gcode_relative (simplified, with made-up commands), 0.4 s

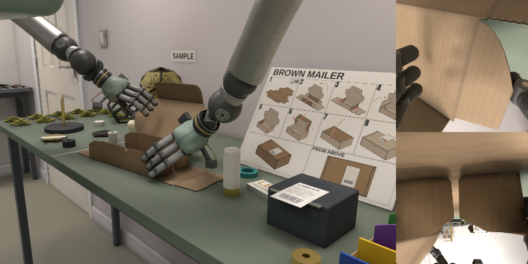R 359 -161 39, 4 74 -67, -100 6 1, 126, tips 0 -80 141, 23 76 146, 0 68 146, -23 67 146. L 472 34 124, 44 -60 -67, 38 80 -47, 89, tips 0 55 144, 23 -52 146, 0 -52 146, -23 -52 146. Base. Camera -326 -729 322, 80 56 -23, 57 -82 0

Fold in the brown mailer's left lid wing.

T1 G91 G1 X0.0 Y0.0 Z0.0 A0.0 B0.0 C0.0 S115.4
T2 G91 G1 X-7.8 Y1.9 Z7.3 A0.0 B0.0 C0.0 S88.2
